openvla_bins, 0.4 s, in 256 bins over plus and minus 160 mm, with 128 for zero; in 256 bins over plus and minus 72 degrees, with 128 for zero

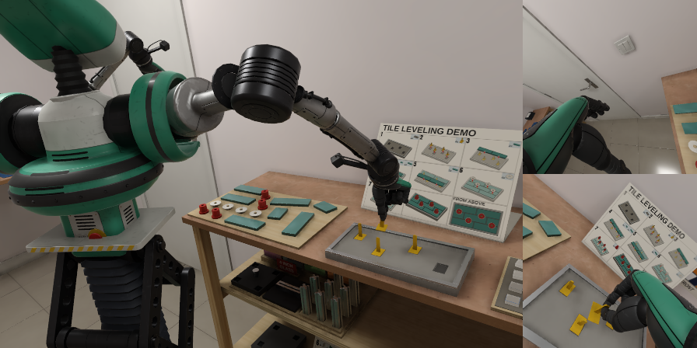R 313 103 911, 11 92 38, 56 -37 74, 0, tips 16 39 124, 17 52 125, 6 45 63, -10 43 56, -22 42 51. L -361 -287 1322, 14 94 33, -18 35 -92, 96, tips 15 12 123, 21 -106 124, 4 -106 125, -13 -107 122, -28 -104 102. Base. Camera 1412, -13 -93 -33

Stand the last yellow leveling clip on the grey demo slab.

180 142 73 130 142 134 0 128 128 128 128 128 128 128 128 128 128 128 128 128 128 128 128 128 128 128 128 128 255 128 128 128 128 128 128 128 128 128 128 128 128 128 128 128 128 128 128
